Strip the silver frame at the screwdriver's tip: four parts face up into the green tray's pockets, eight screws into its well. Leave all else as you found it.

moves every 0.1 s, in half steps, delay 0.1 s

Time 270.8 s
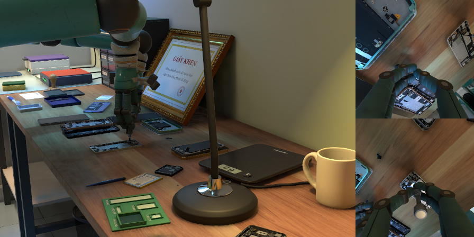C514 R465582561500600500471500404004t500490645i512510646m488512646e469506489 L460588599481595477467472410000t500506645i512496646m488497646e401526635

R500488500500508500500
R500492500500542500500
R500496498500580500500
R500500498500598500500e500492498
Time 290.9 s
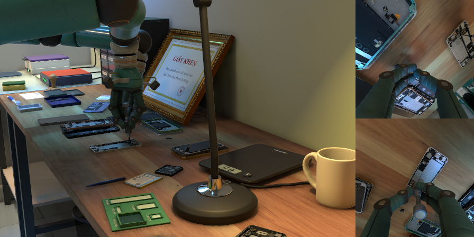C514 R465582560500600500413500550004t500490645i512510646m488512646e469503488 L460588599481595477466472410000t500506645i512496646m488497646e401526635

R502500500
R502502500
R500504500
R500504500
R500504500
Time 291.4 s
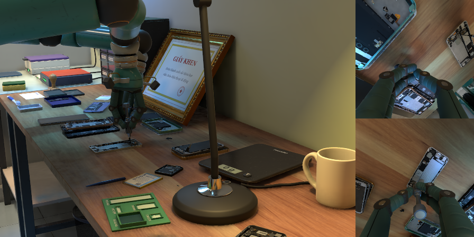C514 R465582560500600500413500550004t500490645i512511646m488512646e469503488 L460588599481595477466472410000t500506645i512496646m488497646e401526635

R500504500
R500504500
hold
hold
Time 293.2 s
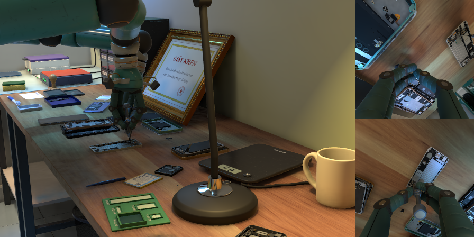C514 R465582560500600500413500550004t500490645i512510646m488512646e469503488 L460588599481595477466472410000t500506645i512496646m488497646e401526635

R498500502
R499500504
R501502504
hold
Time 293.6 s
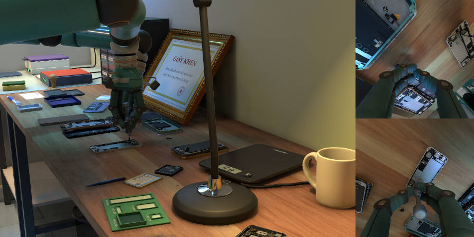C514 R465582560500600500413500550004t500490645i512510646m488512646e469503488 L460588599481595477466472410000t500506645i512496646m488497646e401526635

R500504500
R500504498
R500504498
R500504500
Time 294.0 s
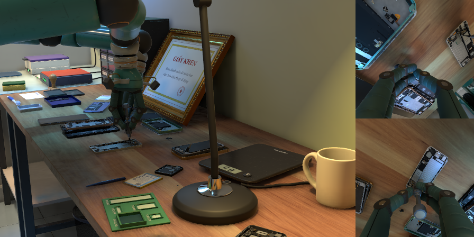C514 R465582560500600500413500550004t500490645i512510646m488512645e469504488 L460588599481595477466472410000t500506645i512496646m488497646e401526635

hold
R500504500t500515493i500490496m500486494
Rt500517491i500488495m500484493
Rt500519490i500487494m500483492
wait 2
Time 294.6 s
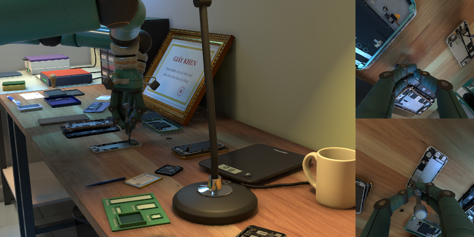C514 R465582560500600500413500550004t500490645i512510646m488512645e469504488 L460588599481595477466472410000t500506645i512496646m488497646e401526635

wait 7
R500504500500470500500e500498500
R502504500500438500500
R502504502498416500500
R502504502498404500500e500506502
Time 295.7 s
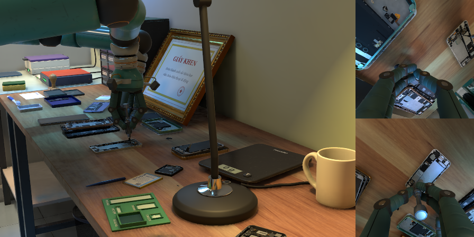C514 R465582561500600500405500530004t500490645i512510646m488512645e469504488 L460589599481595477467472410000t500506645i512496646m488497646e401526636

R500504502498396500500
R500504502500394500500e500504502
R500504502500394500500
R500504502500396500500
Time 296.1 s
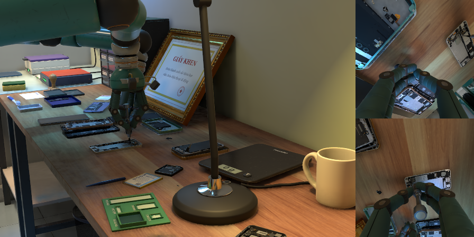C514 R465582561500600500413500450004t500490645i512510646m488512645e469505489 L460588599481595477466472410000t500506645i512496646m488497646e401526635

R500504502500396500500e500504502
R498504502500402500500
R498504500500438498500
R500504500500476500500
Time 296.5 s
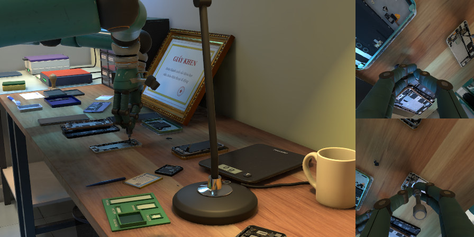C514 R465582562500600500466500406004t500490645i512510646m488512645e469506489 L460588599481595477467472410000t500506645i512496646m488497646e401526635

hold
hold
hold
hold
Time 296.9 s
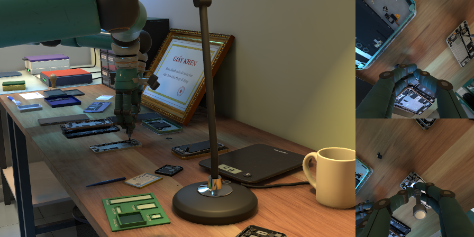C514 R465582562500600500471500404004t500490645i512510646m488512645e469506489 L460588599481595477466472410000t500506645i512496646m488497646e401526635

hold
hold
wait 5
R500498498
R500494498
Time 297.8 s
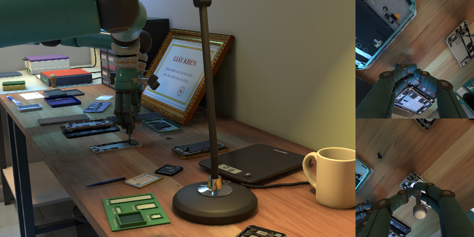C514 R465582562500600500471500404004t500490645i512510646m488512645e469506489 L460588599481595477466472410000t500506645i512496646m488497646e401526635

Rt500517492i500489496m500485494
Rt500513494i500492497m500488495
hold
Rm500487495
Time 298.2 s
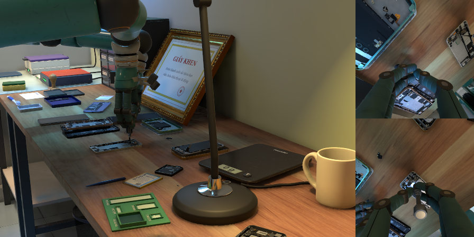C514 R465582562500600500471500404004t500490645i512511646m488512646e469506489 L460588599481595477466472410000t500506645i512496646m488497646e401526635

R500502500
hold
R500504500
R500504500
R500504500
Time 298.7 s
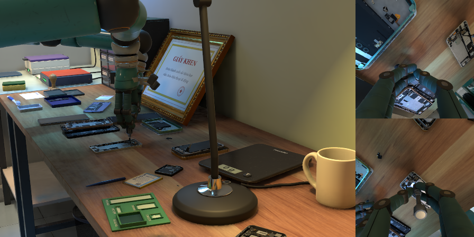C514 R465582561500600500471500404004t500490645i512511646m488512646e469506489 L460588599481595477466472410000t500506645i512496646m488497646e401526635

R500504500
Rt500514493i500491496m500486494
Rt500516492i500489495m500485493
Rt500518491i500488495m500483493
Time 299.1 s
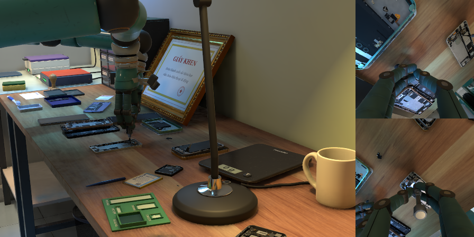C514 R465582562500600500471500404004t500490645i512510646m488512646e469506489 L460588599481595477467472410000t500506645i512496646m488497646e401526635

R500504500t500519490i500487494m500483492
hold
hold
hold
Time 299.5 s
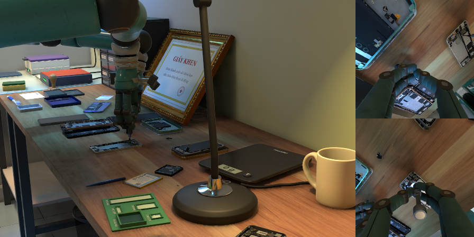C514 R465582562500600500471500404004t500490645i512510646m488512645e469506489 L460588599481595477467472410000t500506645i512496646m488497646e401526635

hold
hold
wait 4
R500502500
R500498500
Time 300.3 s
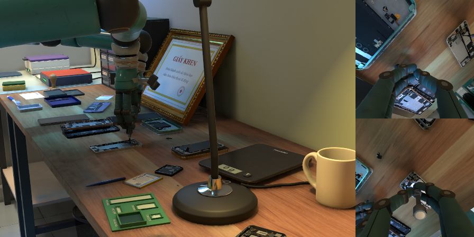C514 R465582562500600500471500404004t500490645i512510646m488512645e469506489 L460588599481595477466472410000t500506645i512496646m488497646e401526635

hold
Rt500517492i500489496m500485494
R500500500t500513494i500492497m500488495
R500502500
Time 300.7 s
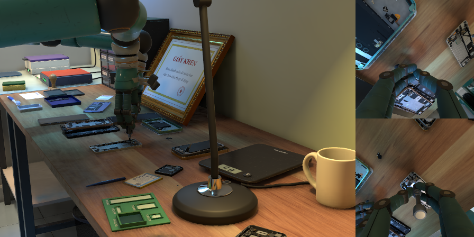C514 R465582562500600500471500404004t500490645i512510646m488512646e469506489 L460588599481595477466472410000t500506645i512496646m488497646e401526635

R500504500m500487495
R500506500
Rt500515493i500491496
Rt500517492i500489496m500485494
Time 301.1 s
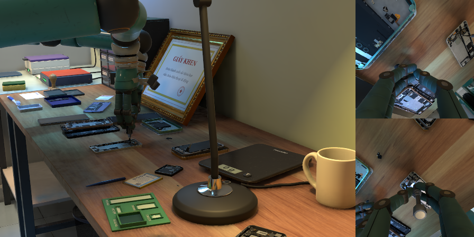C514 R465582562500600500471500404004t500490645i512510646m488512646e469506489 L460588599481595477466472410000t500506645i512496646m488497646e401526635

Rt500518491i500488495m500483493
Rt500519490i500487494m500483492
hold
hold
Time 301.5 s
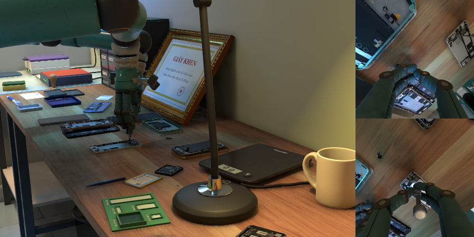C514 R465582562500600500471500404004t500490645i512510646m488512645e469506489 L460588599481595477467472410000t500506645i512496646m488497646e401526635

hold
hold
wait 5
R500500500
R500498500
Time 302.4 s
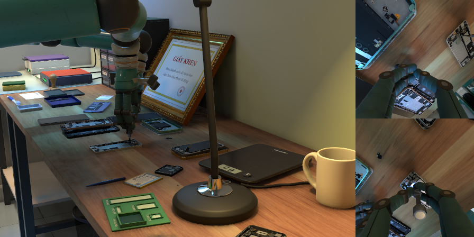C514 R465582562500600500471500404004t500490645i512510646m488512645e469506489 L460588599481595477466472410000t500506645i512496646m488497646e401526635

R500498500
Rt500514493i500492497m500487495
R500500500t500513494m500488495
R502502500
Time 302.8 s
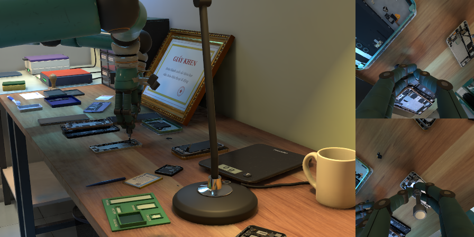C514 R465582562500600500471500404004t500490645i512510646m488512646e469506489 L460588599481595477466472410000t500506645i512496646m488497646e401526635

R502504500m500487495
R500504500
Rt500515493i500491496
Rt500517492i500489496m500485494
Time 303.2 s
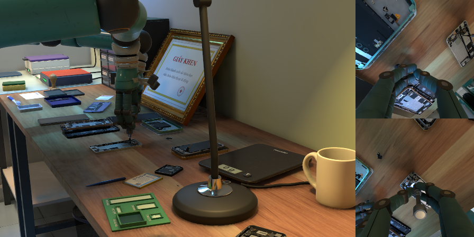C514 R465582562500600500471500404004t500490645i512510646m488512646e469506489 L460588599481595477466472410000t500506645i512496646m488497646e401526635

Rt500519491i500488495m500483493
Rt500519490i500487495
Ri500487494m500483492
hold
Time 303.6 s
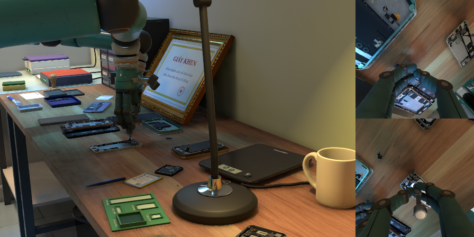C514 R465582562500600500471500404004t500490645i512510646m488512646e469506489 L460588599481595477467472410000t500506645i512496646m488497646e401526635

hold
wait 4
R500504498
hold
hold
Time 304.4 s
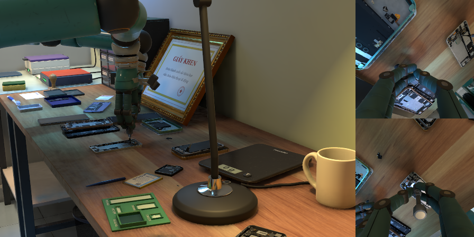C514 R465582562500600500471500404004t500490645i512510646m488512645e469506489 L460588599481595477466472410000t500506645i512496646m488497646e401526635

R500502500
hold
R500500500
R500498500
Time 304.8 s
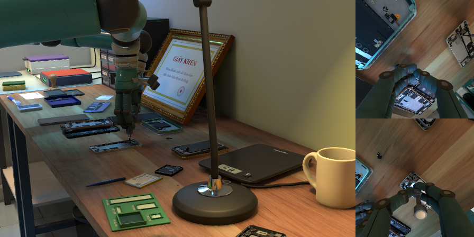C514 R465582562500600500471500404004t500490645i512510646m488512645e469506489 L460588599481595477466472410000t500506645i512496646m488497646e401526635

R500494500t500516492i500490496m500486494
R500492500t500513494i500492497m500487495
R500490500
R500490500500512500500
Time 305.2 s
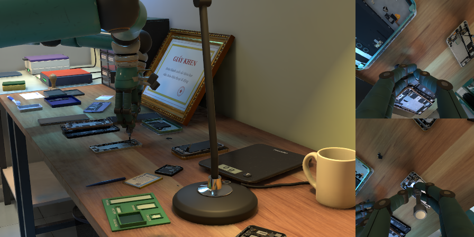C514 R465581562500600500471500404004t500490645i512510646m488512646e469506489 L460588599481595477466472410000t500506645i512496646m488497646e401526635

R500492498500550500500e498490502
R502498498500584500500e498490502
R502500498500600500500t500514493
R499502496500604500500t500516492i500489496m500485494e500496498
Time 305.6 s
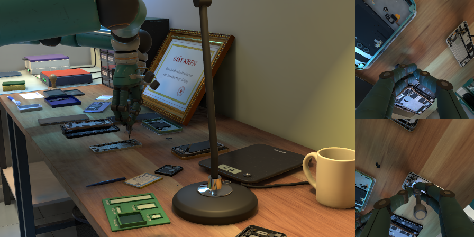C514 R465580561500600500434500425004t500490645i512511646m488512646e469504489 L460588599481595477466472410000t500506645i512496646m488497646e401526635

R499500496500602500500t500518491i500488495m500483493
R500500498500602500500t500519490i500487494m500482492e498490502
R500500498500604500500
R498498498500604500500
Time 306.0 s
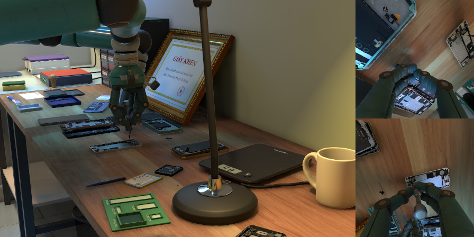C514 R465580561500600500400500491004t500490645i512510646m488512646e469502489 L460588599481595477466472410000t500506645i512496646m488497646e401526635

R498500498500602500500e498490502
R498500498502602500500
R496500501502602500500
R498500500500604500500e498492502
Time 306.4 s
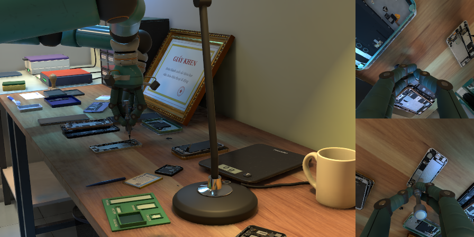C514 R465580560500600500416500554004t500490645i512510646m488512646e469501489 L460588599481595477466472410000t500506645i512496646m488497646e401526635

R498500500500604502500
R498498500500602500500
R496500501500602500500e498492502
R496500503502590500500
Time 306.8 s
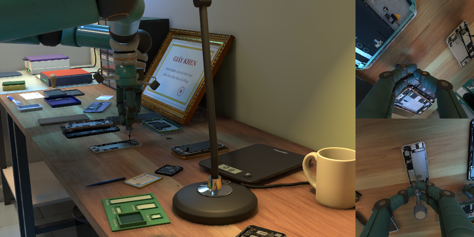C514 R464580560500600499486501599004t500490645i512510646m488512646e468500489 L460588599481595477467472410000t500506645i512496646m488497646e401526635

R498500502502554500500
Rm500483492
Rt500513494i500492497m500487495
hold
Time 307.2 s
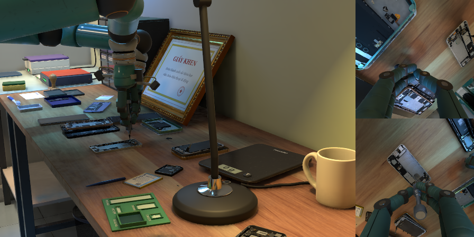C514 R464580561500600500519500598004t500490645i512510646m488512646e468499489 L460588599481595477466472410000t500506645i512496646m488497646e401526635

hold
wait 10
R500498500500544500500e498492502
R500498502500586500500
R499500504500604500500t500515493i500491496m500486494e497488507
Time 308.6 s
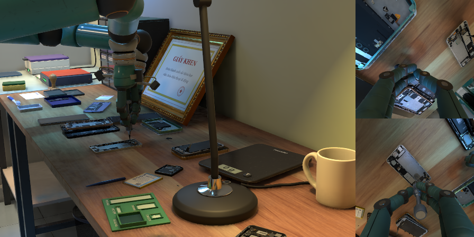C514 R464580561500600500539500592004t500490645i512511646m488512646e468498490 L460588599481595477466472410000t500506645i512496646m488497646e401526635

R498502502500606500500t500517491i500489495m500485493
R500498502502606500500t500519490i500488494m500483492
R503498504502606500500i500487494m500482492e497488507
R503500504502606500500
